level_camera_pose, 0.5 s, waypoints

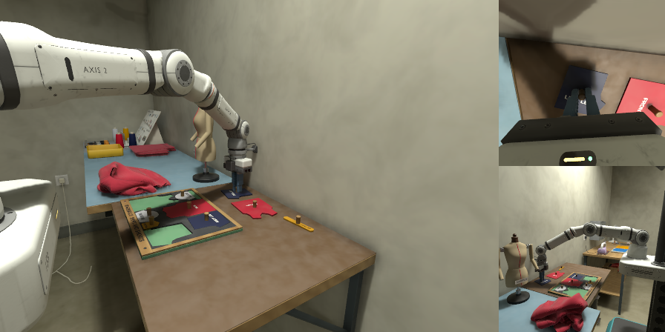R -38 314 911, 1 100 0, 69 0 -72, 13. Base. Camera 336, 1 24 97, 100 -2 0
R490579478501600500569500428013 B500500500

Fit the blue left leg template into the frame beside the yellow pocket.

R489575474501600500569500428000 B501500500
